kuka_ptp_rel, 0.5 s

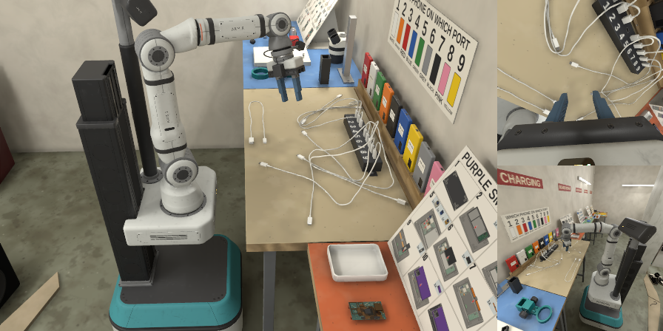R joints -20 -9 101 -20 82 -27, 435 57 141, 21 -28 -93, 72 -60 35, 46. Torso joints 208. Base. Camera 280 -1175 772, 1 81 -59, 100 -2 -1

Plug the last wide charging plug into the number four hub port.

PTP_REL {A1 -9.57, A2 -2.05, A3 8.04, A4 -9.50, A5 13.96, A6 -14.67}
